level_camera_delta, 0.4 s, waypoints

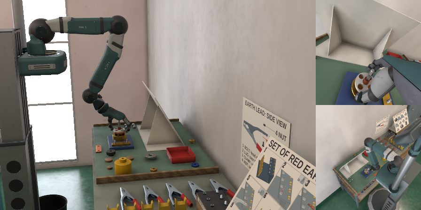R -204 600 1842, 7 94 34, 98 0 -20, 66, tips 15 7 124, 24 87 126, 6 87 125. Base. Camera 685, 0 25 97, 100 1 0

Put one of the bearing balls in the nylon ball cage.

R500436500500500500499t500499500i500501500m500501500 B500500500
